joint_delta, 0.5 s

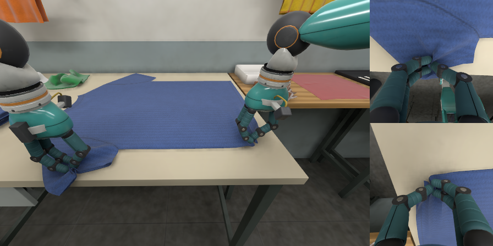R joints 71 46 -75 82 79 -74 -40, 503 -181 797, 1 2 -100, -1 100 2, 0, tips 0 -4 142, 12 8 145, -12 7 144. L joints 59 62 -68 106 -107 76 -33, 412 249 796, 0 -1 -100, 1 -100 1, 0, tips 0 6 141, 12 -7 144, -12 -7 144. Torso joints 486. Base. Head 0 35. Camera 196 0 1059, 81 0 -58, 0 -100 0

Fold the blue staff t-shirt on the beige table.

R509506503511503487507500t500519489i500482491m500483492 L508509507512511511503500t500481489i500516493m500516493 B500500500
